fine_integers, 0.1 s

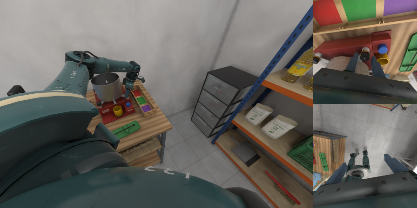R 369 -193 1387, 0 0 -100, 0 -100 0, 110. L 425 602 961, -27 27 -93, -71 -71 0, 38. Base. Head 39 43. Camera 93 53 1420, 57 47 -68, 63 -77 0
36950,-19258,138680,31415,16,0,11000,42533,60207,96117,-27220,11261,5375,3791,0,0,0,6869,7473

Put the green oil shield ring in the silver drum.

36953,-19260,138679,31416,14,-1,11000,42532,60207,98317,-27212,11289,5370,3791,-5,-5,2,6882,7471
